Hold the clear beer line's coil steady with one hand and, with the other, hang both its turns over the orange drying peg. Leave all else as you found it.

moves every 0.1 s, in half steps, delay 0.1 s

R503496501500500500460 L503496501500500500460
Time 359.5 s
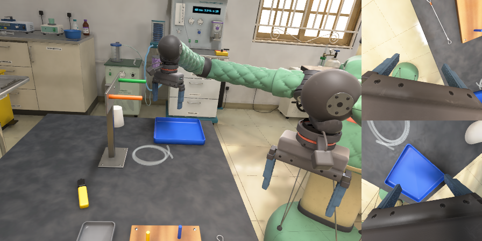C524 R489589485500600500417500556110e535573596 L560583350500600500417500556110e686545339

R502498495498502501460 L492498512499502503460
R499500487499508503460 L473502530496506506460
R498504479498512505460 L455508550495510508460
R497506475496514506468 L442510561494512513462
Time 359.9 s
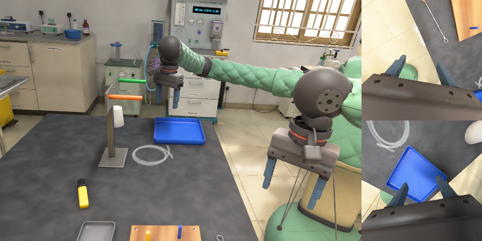C524 R488590482498600499420499560070e534572595 L554584356497600498420499559067e681546341

R495508472496514506500 L436510566493512516500e445508534
R495508470496518506500 L431510572493514516500e436508540
R494510468494520507500 L431510572491516516500e437510542
R493512466494520507500 L430514573491516516500e438514544
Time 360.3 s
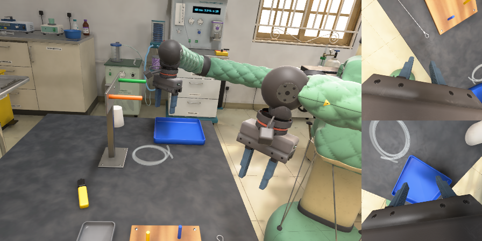C524 R486593476494600496429498570062e532569593 L539587371485599494427494568041e671546348

R491514465494520507500 L428514573491516516500e435520547
R489512466495520508500 L428514573491516516500e437520548
R490514468495520508500 L430516573492516518500e440518549
R492514469494520507500 L428518575492516518500
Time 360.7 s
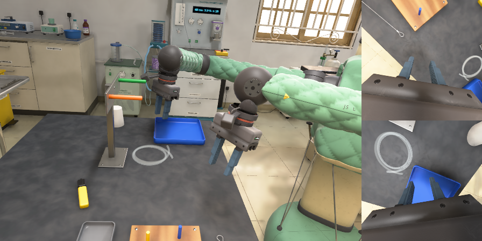C524 R484597468488599494440497580040e530566589 L523591386473596490436490576041e660548357

R490516469494520507500 L428518573492516518500
R488516470495520508500 L430518573490518519500
R487520471495520508500 L428520573491518521500e441524557
R485520473494520507500 L430522573491518521500e443522559
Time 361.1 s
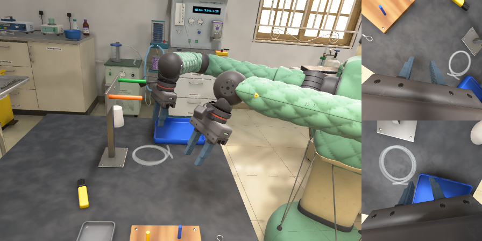C524 R481601462482598493453498588040e529564585 L507596402460591488448488585041e649552367

R487518477494520507500e491476476 L431524572489518521500
R488516479496518506500e491470478 L430528573489520521500
R489512483496516506500 L434528567491520521500
R490514485496512506500 L443526559490518519500
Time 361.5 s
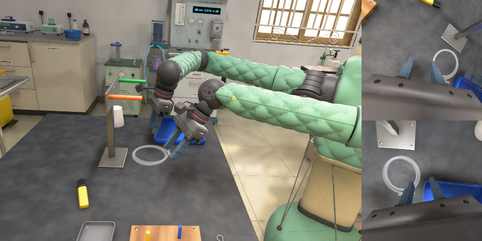C524 R477606457477597493466499594040e527560582 L491602417446583489462488592041e640557377

R491512488498510505500 L456524547491516516500
R493508492497510503500 L466520539493514516500
R498504494 L481512522495508510500
R501500497499502503500 L493502509
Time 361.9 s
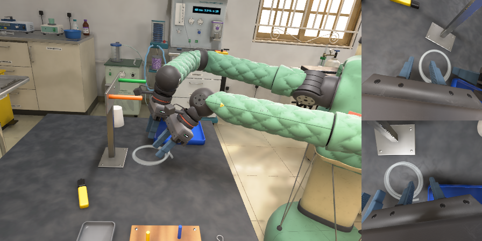C524 R475609455474596492472500596040e527559580 L483607426437577490473490596041e636561382

hold
L504496500501500502500
hold
hold
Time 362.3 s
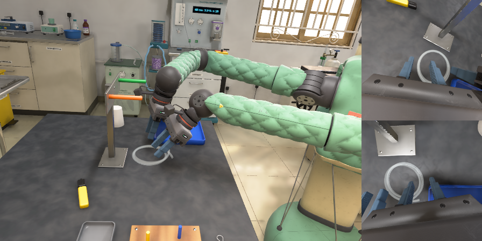C524 R475609455473596492473500596040e527559580 L483607426436576490473489596041e636562382

L502496499
hold
R504492500
hold
hold
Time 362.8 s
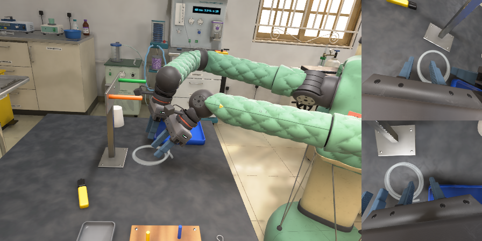C524 R475608455473596492472500596040e527559580 L483607426436576490473489596041e636562382

hold
R495516493 L495516498e486518520
R490536487e490488474 L489536498e480530527
R494544490 L491544499e480536527
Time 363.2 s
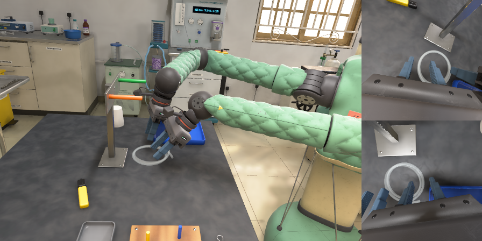C524 R474612454473596492473500596040e526557579 L481611425436576490473489596041e635563384

R499544496 L496542501
R502530499e496492489 L502528499
R505522502e496484484 L504520500
R504508500e496490489 L504510500
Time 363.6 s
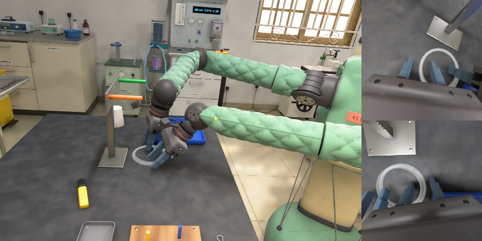C524 R473620453473596492472500596040e526557578 L481619425436576490473489596041e634567384

Re495496487
hold
hold
R503500501501500497460 L503500501501500497460
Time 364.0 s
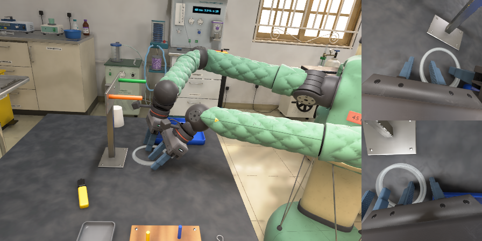C524 R473620453473596492472500596040e526557578 L481619425436576490473490596040e634568384

R503498501
R503496501 L503498501
hold
hold
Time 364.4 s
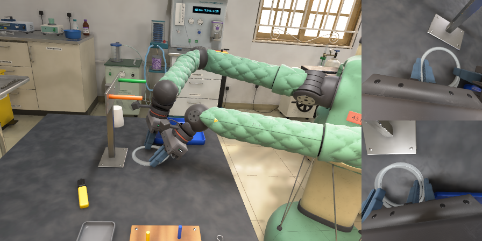C524 R474620453474596493472500596013e526557578 L481619425436577490473490596007e634568385

L504494500
hold
R503494501 L506494498501500502500
R506482498498496501500 L512490498505496502500
R509468495499490503500 L517484495510490503500
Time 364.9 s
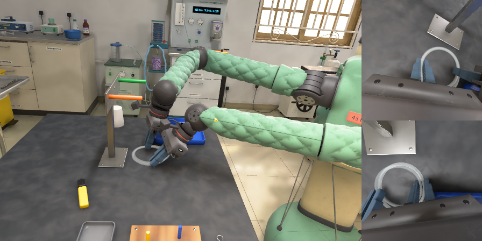C524 R473620453474596493472500596013e526557578 L481619425436576491473489596007e635568383

R513452489497486503500 L526478494514486503500
R516444485496482501500 L532476494519482504500
R518436480496476501500 L536474494521478505500
R519434478496472501500 L539472496522476507500e515508477
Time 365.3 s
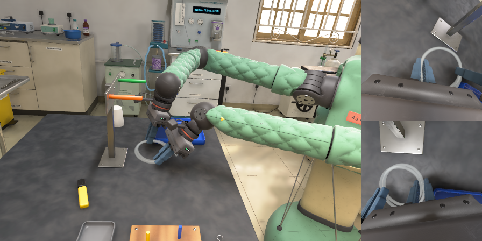C524 R476610450473596488461501592012e526555579 L486615424435576492462477590007e639568377

R520434475494472502500 L539472496521474509500e517504476
R521434472495470504500 L537472496521472511500e517508476
R523438472495468504500e496482484 L532474498520474512500
R524438469495468504500e496488484 L531474497518472514500e513516484
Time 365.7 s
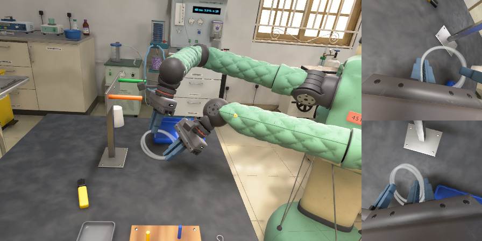C524 R480597444475594479442502581012e526551578 L494609423432572491448460576007e645568369

R525444471494468502500 L528478500518472514500
R524436467494468502500 L523468498517472515500
R524442469494466502500 L520472496515472518500
R524444467495466504500 L516474496514474518500
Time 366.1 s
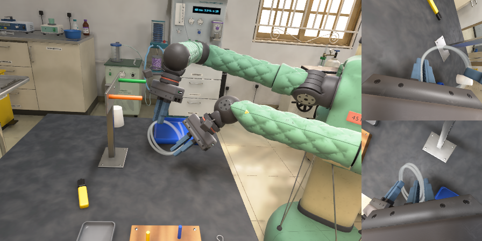C524 R484585438479593470424503565012e526548576 L499604422426566485440445558007e648570365

R524444467495466504500 L510472494512472519500e499520503
R522444468494466502500 L505468492510472520500e491516510
R518444469494466502500 L498464490508472521500e485514517
R514444469494466502500 L491464488508472521500e484514519
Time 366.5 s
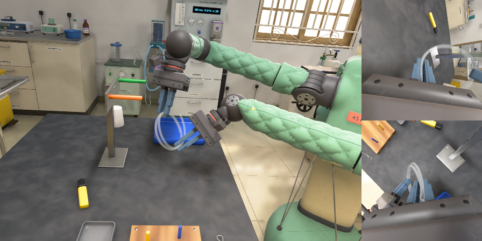C524 R489574430486592463410503543012e526543572 L500598421421556475438432540007e649573365

R510446470495464504500 L484462487506472521500
R504444471495464504500 L475460486504472522500
R494444474493466503500 L464456484502472523500
R485448478493466503500 L457458483501474523500e458504553
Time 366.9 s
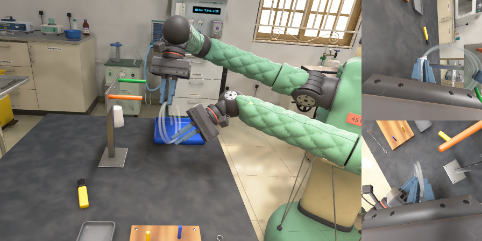C524 R489563424494590457402502518012e525538567 L495590418420545461444421524007e644574371

R476454483494470502500e491482467 L449462485500478522500e456502558
R476462488497476503500e491490467 L448468488499482520500e457504560
R476474492496480501500 L451478491498488516500e462506556
R479478495498486501500 L461482494498492511500
